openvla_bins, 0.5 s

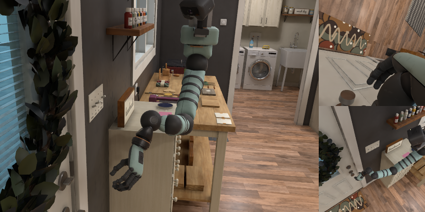R -148 255 1052, -83 54 10, 42 74 -52, 40, tips 15 20 124, 23 74 125, 5 75 125, -13 75 122, -34 75 109. Base. Camera 1599, 4 -95 -31

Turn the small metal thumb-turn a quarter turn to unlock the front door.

126 134 130 129 126 131 106 128 128 128 128 128 128 128 128 128 128 128 128 128 128 128 128 128 128
